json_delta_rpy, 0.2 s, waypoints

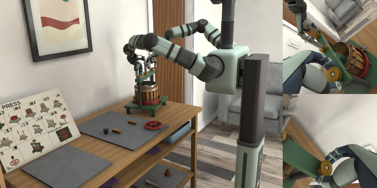R 621 -116 274, -2 -1 -100, 100 1 -2, 37, tips 13 15 104, 20 64 105, 5 65 106, -8 35 48. L 566 112 274, -1 0 -100, -28 96 1, 37, tips 11 -15 104, 21 -64 106, 5 -65 106, -9 -35 47. Base. Camera -401 1368 643, 58 -76 -30, -80 -59 -5

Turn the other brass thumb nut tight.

{"right": {"position": {"x": 0.9, "y": 1.9, "z": -0.2}, "rotation": {"roll": 0.9, "pitch": -0.3, "yaw": 51.1}, "grip": 0.55, "thumb": {"thumb_x": 0.1, "thumb_y": -3.6, "thumb_z": 0.0}, "index": {"index_x": 0.5, "index_y": 3.0, "index_z": -0.1}, "middle": {"middle_x": 0.0, "middle_y": 2.4, "middle_z": -0.8}, "ring": {"ring_x": 0.0, "ring_y": -1.6, "ring_z": 6.8}}, "left": {"position": {"x": 1.7, "y": -0.1, "z": 0.2}, "rotation": {"roll": -0.1, "pitch": -0.2, "yaw": 51.2}, "grip": 0.54, "thumb": {"thumb_x": 0.9, "thumb_y": 3.6, "thumb_z": 0.0}, "index": {"index_x": -0.8, "index_y": -4.7, "index_z": -0.1}, "middle": {"middle_x": 0.0, "middle_y": -3.5, "middle_z": -0.1}, "ring": {"ring_x": 0.0, "ring_y": 1.6, "ring_z": 6.5}}, "base": {"forward": 0.3, "left": -0.5, "turn_left": 0.0}}
